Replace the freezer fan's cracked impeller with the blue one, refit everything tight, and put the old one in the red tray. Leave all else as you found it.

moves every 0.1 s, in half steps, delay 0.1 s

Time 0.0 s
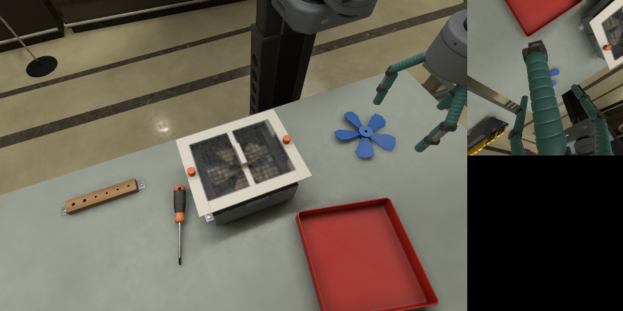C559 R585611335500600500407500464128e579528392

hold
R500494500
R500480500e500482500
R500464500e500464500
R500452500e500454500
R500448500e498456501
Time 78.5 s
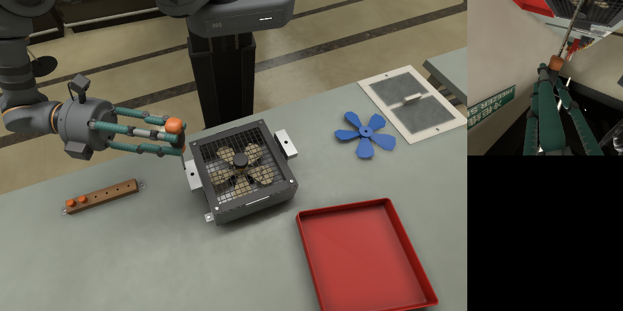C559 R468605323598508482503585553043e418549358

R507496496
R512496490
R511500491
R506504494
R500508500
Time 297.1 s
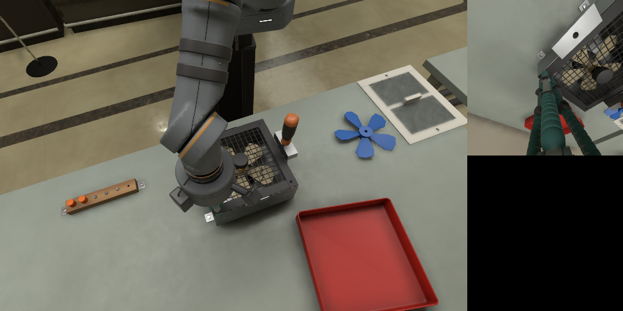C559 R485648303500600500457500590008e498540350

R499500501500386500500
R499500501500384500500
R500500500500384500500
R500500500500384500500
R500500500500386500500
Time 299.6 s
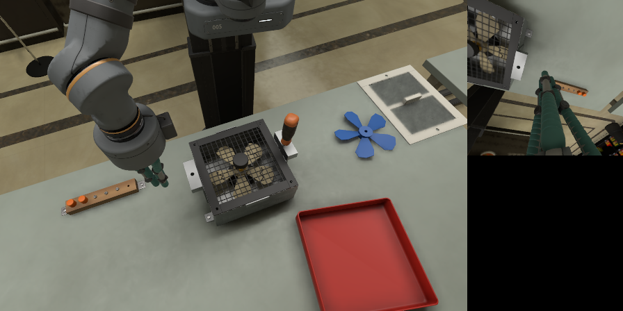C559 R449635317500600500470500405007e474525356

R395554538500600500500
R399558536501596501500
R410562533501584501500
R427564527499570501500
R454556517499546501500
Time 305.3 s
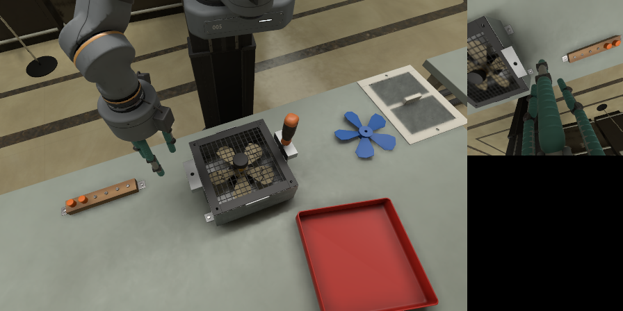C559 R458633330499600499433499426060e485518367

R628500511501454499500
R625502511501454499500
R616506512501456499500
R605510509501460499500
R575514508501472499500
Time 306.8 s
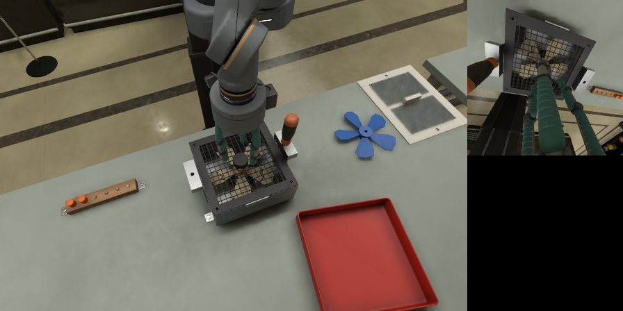C559 R499637334500600500480500402060e507516369

R501534501e500524483
R501538501e500526483
R500534500500500500500e498522484
R499526501
R499518501
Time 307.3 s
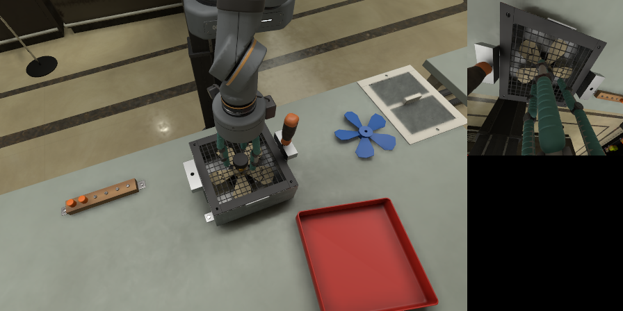C559 R499646334500600500480500402060e507522364

R500508500
hold
hold
R500500500500500500470
hold
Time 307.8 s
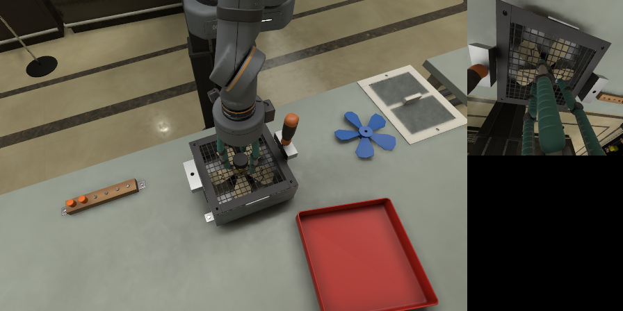C559 R499647334500600500480500402058e507523364

hold
hold
hold
hold
hold
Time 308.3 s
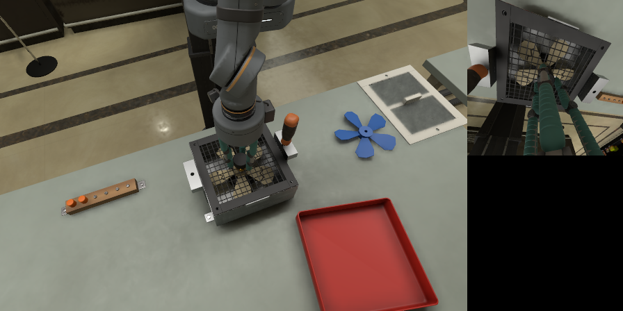C559 R499647334500600500480500402038e507523363

hold
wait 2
R500496500
R500490500
R500480500
R500470500
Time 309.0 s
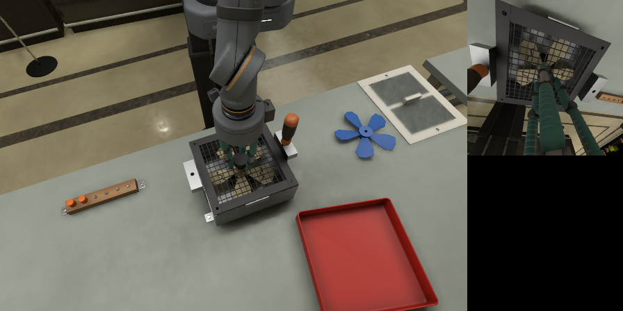C559 R499646334500600500480500402038e507522365

R500462500
R500458500
R494458497
R487460496
R479458493
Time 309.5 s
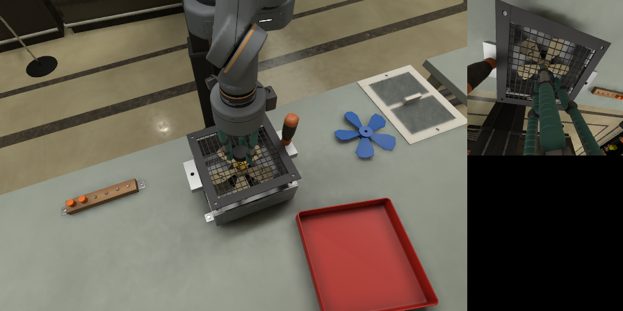C559 R498636334500600500480500402038e507516370

R471452489
R470438488
R471424487
R468418481
R461426474
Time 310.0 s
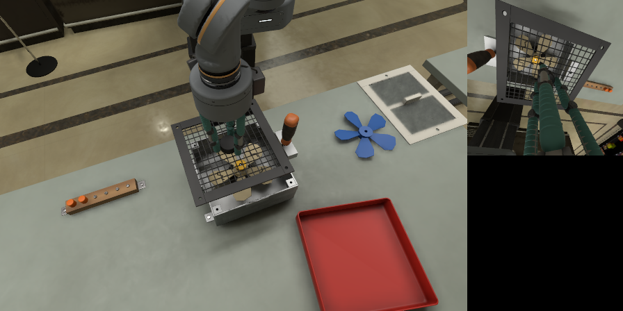C559 R490617330500600500480500402038e504509376

R447454457
R431486442
R416518431
R409538427
R408546426
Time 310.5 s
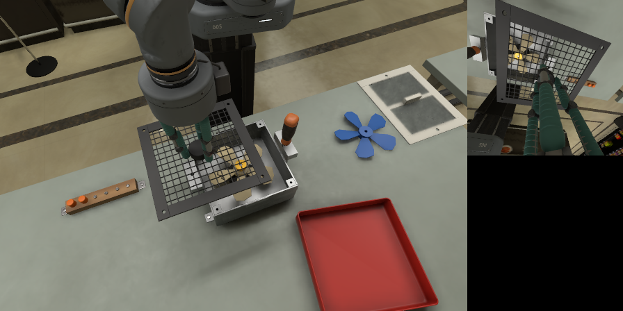C559 R474614317500600501480501402038e491515364

R408546426
R408548426
R411552428
R419562434
R432576444
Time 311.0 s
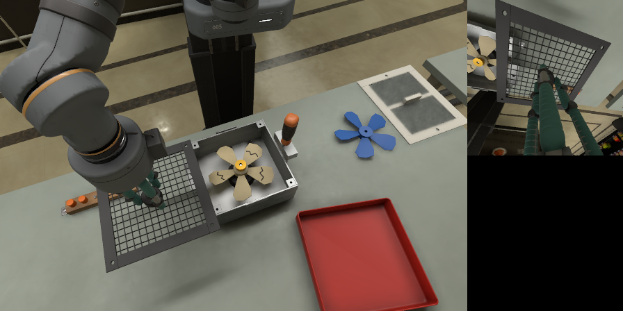C559 R449627298501600502480502402038e471534345

R454594459e462586461
R471608472
R487610485
R493606493
R499590499
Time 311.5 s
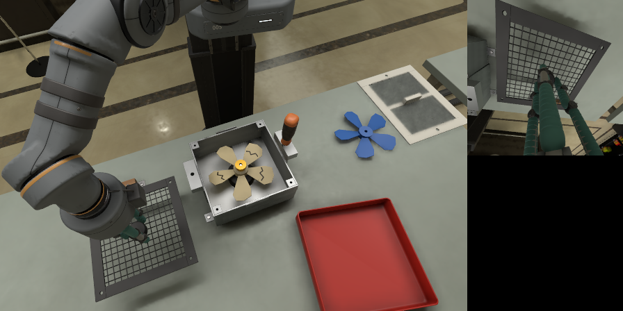C559 R440653290501600501480501402038e463556337

R501570499
R501546499
R500528500
R500516500
R501508501
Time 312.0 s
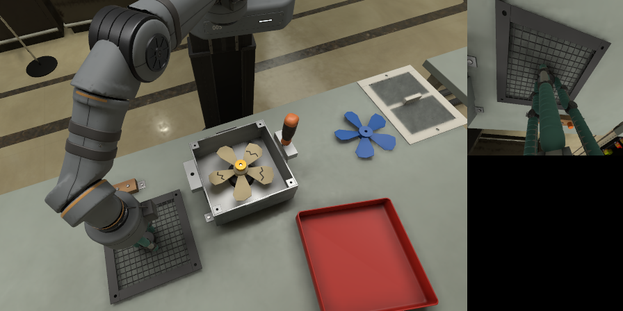C559 R440668290500600500480500402038e462564335

R501502499
hold
R500500500
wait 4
R501502501
hold
hold
R501502501500500500522
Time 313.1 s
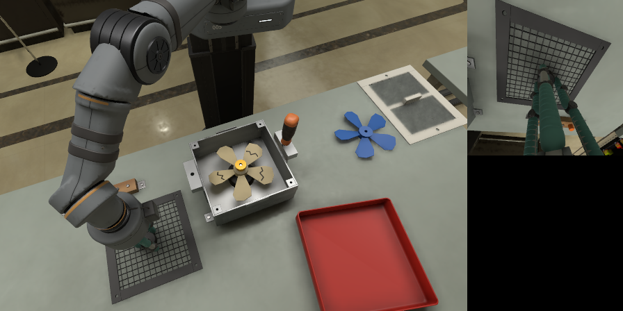C559 R440669290500600500480500402038e462564335

hold
hold
hold
hold
hold
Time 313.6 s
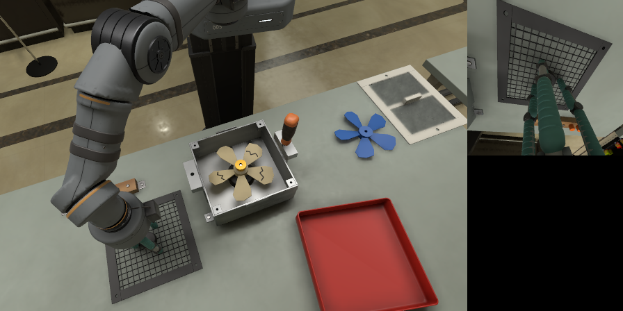C559 R440669290500600500480500402060e462564335

hold
hold
R499486499500500500490
R500468500500502500484
R504438504500510500500
R513416510500522500500
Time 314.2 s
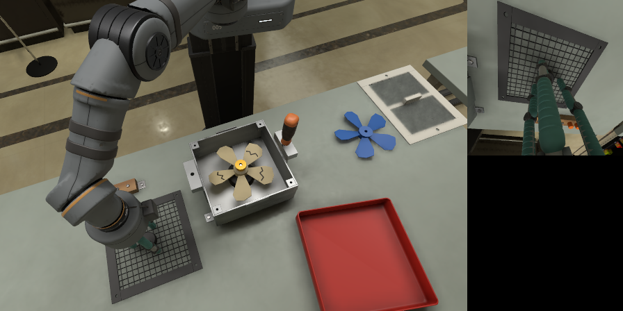C559 R440664290500600500479500402050e463558336

R523404516500548500500e533430526
R535406525501574499500
R546418533503596500500
R549432536503608500500
R550452540503614500500
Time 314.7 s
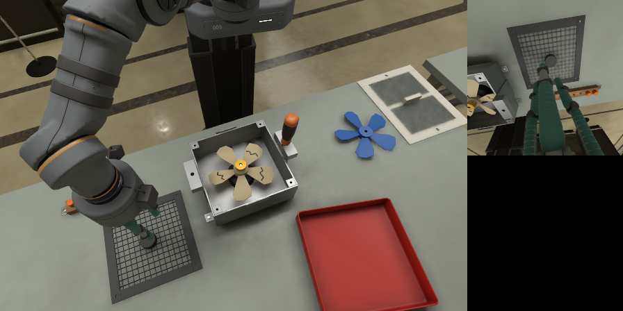C559 R448641296500600499426499433044e474540345

R550468540501614499500
R552482538501614499500
R550492537501614499500e545490529
R550498537503614500500
R550498537503614500500
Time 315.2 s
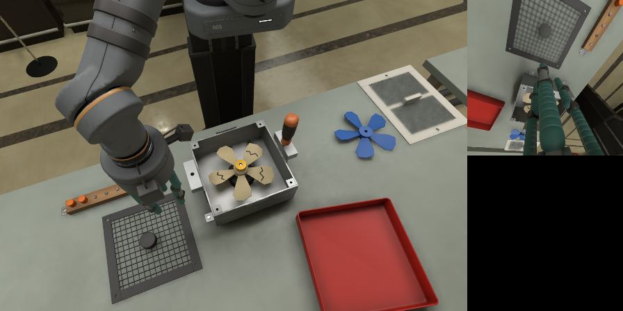C559 R461634306500600500405500532044e487534354

R550500537501612499500
R550502537501612499500
R550500537500614500500
R550500537501614501500
R550500537503614500500e539496534
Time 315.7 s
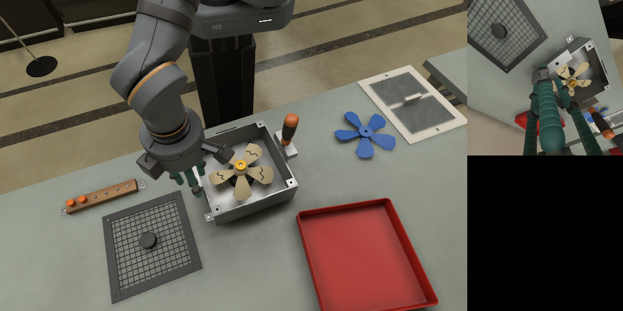C559 R475634316500600500480500598044e497530363

R550500537501614499500
R549500538500614500500
R549500538500614500500
R550500537501614499500
R549502536501612499500
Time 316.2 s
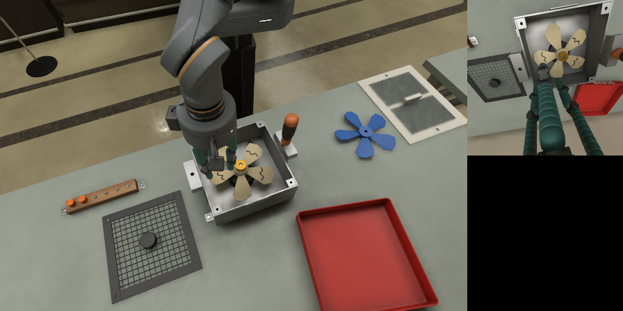C559 R488634326500600499575500566044e507527373

R546512533503604500500
R539518529501592501500
R527522521501564501500
R516522512500536500500
R507514504500516500500
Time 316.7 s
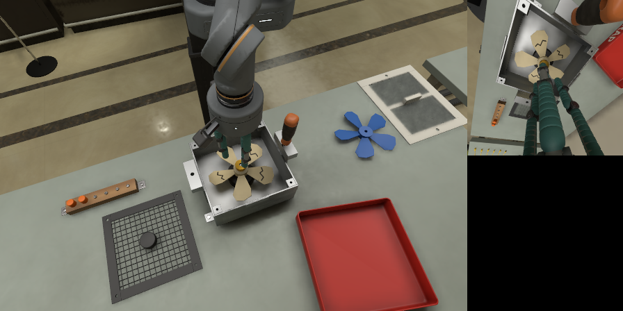C559 R499638333500600500600500493044e512528378

hold
R500500500
hold
hold
R500510500501502499500
R500520503501506499500e497518500
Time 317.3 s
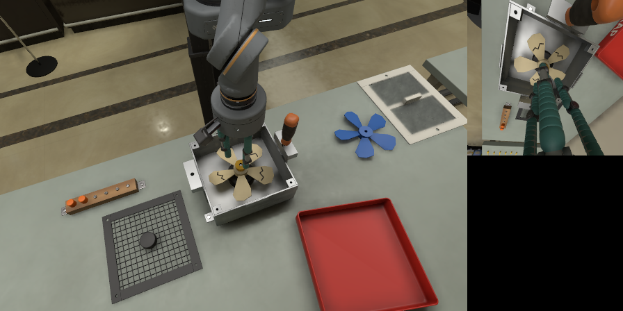C559 R499640334500600500599500489044e512528377

R500534503500508500500e497524492
R500544503500508500500e495526487
R500548500
R499544499500502500500
R500532500
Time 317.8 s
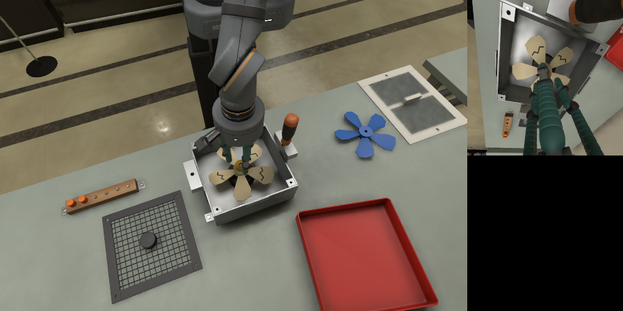C559 R499650334500600501599500483044e511536374

R500520500
hold
R500502500
hold
hold
R500500500500500500470
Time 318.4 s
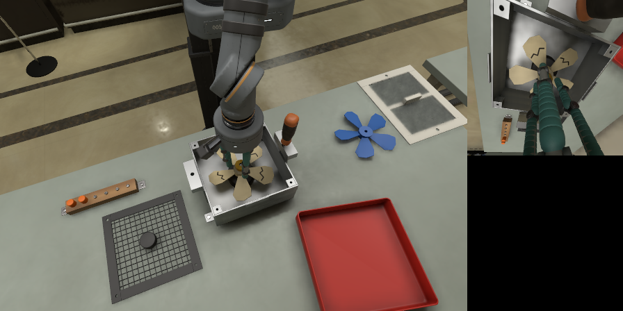C559 R499654334500600500599500483044e510537373

hold
hold
hold
hold
hold
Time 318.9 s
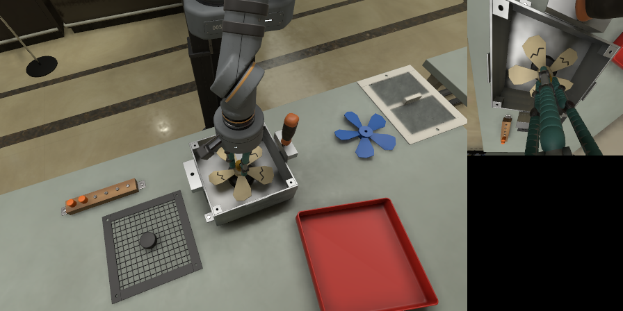C559 R499654334500600500599500483027e510537373

hold
hold
R500500503500474500500
R500500503499428501500
R500500503499394501500
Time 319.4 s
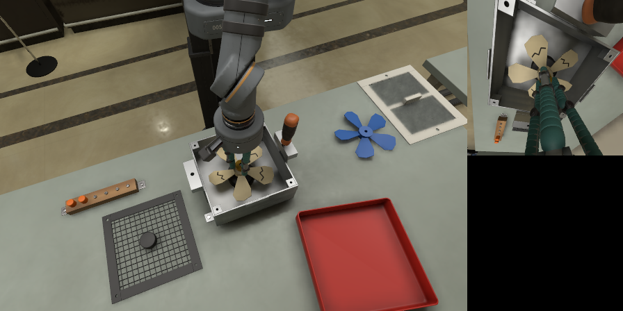C559 R499654334500600500600500506027e510537373

R500500503500382500500
R500500503500380500500e500498503
R499500501500380500500
R499500501500380500500
R499500501500382500500
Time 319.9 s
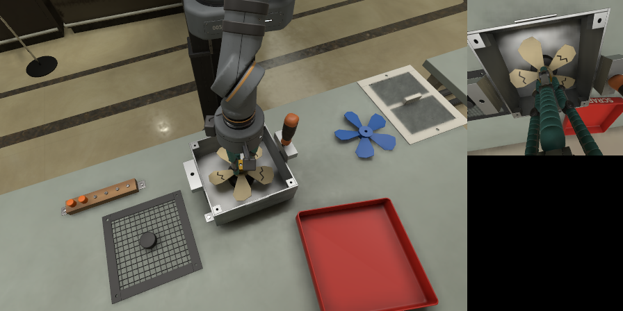C559 R499654334500600500540500592027e510536372

R499500501500382500500
R499500501500382500500
R499500501500382500500e499498499
R499500501500380500500
R499500501500380500500
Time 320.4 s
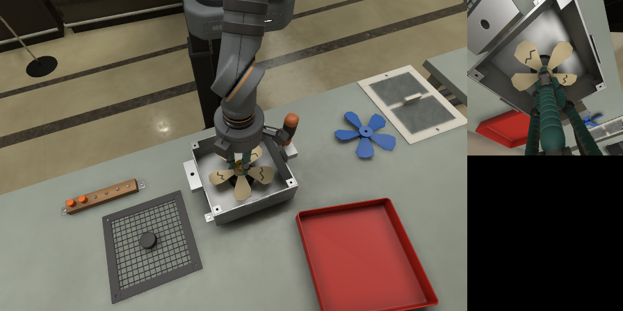C559 R499654334500600500437500578027e510535371

R500500500500382500500
R500500500500382500500e501498499
R500500500500382500500
R500500500500382500500
R500500500500382500500
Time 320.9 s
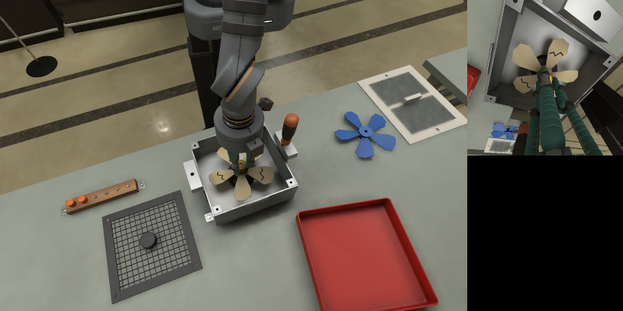C559 R499654334500600500402500480027e510534369

R501500501500380500500
R501500501500382500500
R501500501500382500500e500496497
R501500501500382500500
R501500501500382500500
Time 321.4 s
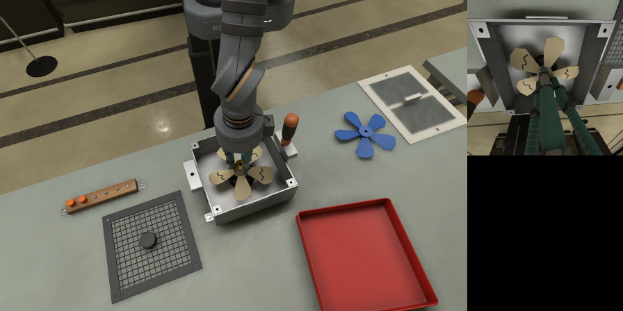C559 R499654334500600500473500404027e509532367

R501500501500382500500e500494500
R500500503500380500500
R500500503500380500500
R500500503500408500500
R500500503500454500500
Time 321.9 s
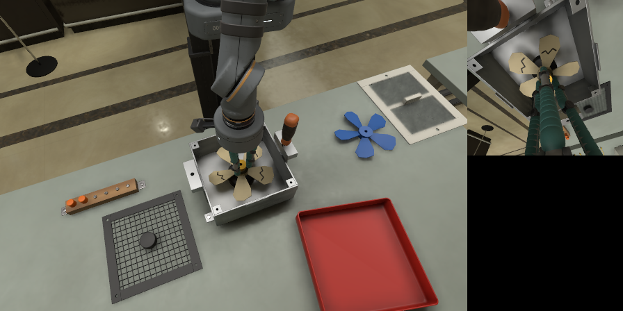C559 R499653334500600500569500427027e508531366

hold
hold
R500500503500550500511
R500500503500598500500e504506510
R500500503500620500500
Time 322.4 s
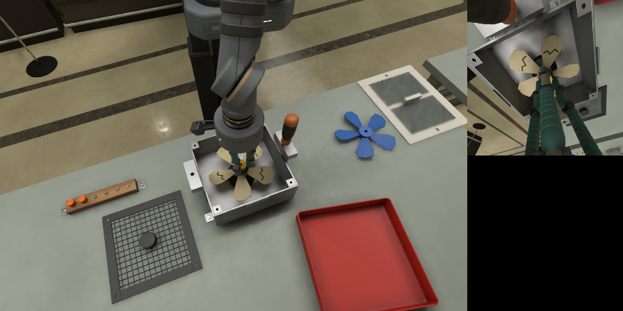C559 R499654334500600500546500411032e509531367

R499500501500620500500
R499500499500620500500
R499500499500618500500
R500500500500618500500e503506508
R500500500500618500500
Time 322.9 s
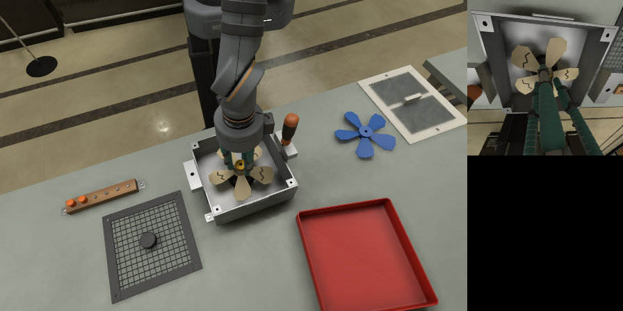C559 R499654334500600500441500419038e509532368

R500500500500618500500
R500500500500618500500
R501500499500618500500
R500500500500620500500
R500500500500618500500
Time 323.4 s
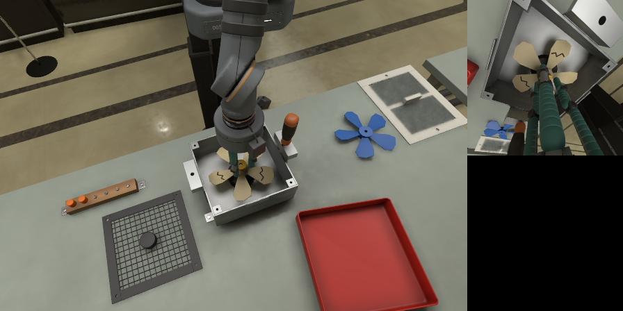C559 R499653334500600501401500516038e510533369

R500500500500618500500
R500500500500618500500
R500500500500618500500
R500500500500618500500
R500500500499618501500
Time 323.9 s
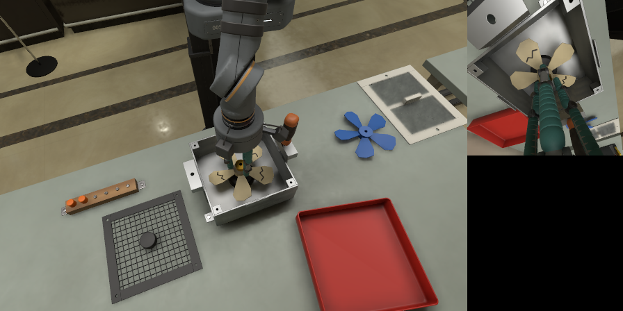C559 R499654334501600501469500595038e509534370

R500500500499618501500
R500500500500618500500
R500500500500618500500e502516518
R501500499500618500500
R501500501500618500500
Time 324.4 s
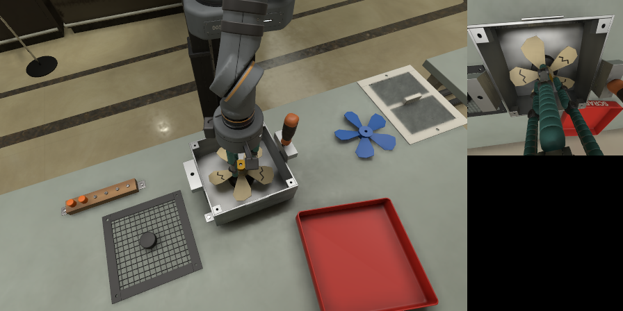C559 R499654334500600500570500571038e510536372

R500500500500618500500
R499500499500618500500
R500500500500610500500
R500500500500570500500
R500500500
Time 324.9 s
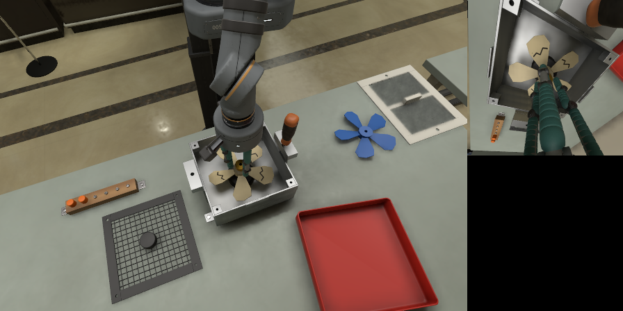C559 R499654334500600500599499484038e510537373

hold
R500500500500500500500
hold
hold
R500500500500500500487
hold
